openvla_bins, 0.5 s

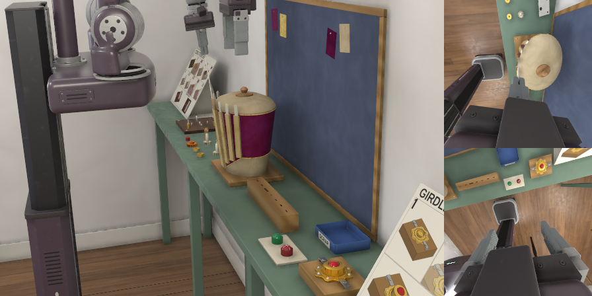R 31 -228 1411, 3 95 29, 22 28 -93, 94. L -58 -321 2075, 16 95 26, 99 -15 -5, 1. Base. Camera 726, -3 -95 -30

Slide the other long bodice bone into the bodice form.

128 128 127 128 128 128 255 141 210 151 128 127 127 0 128 128 128
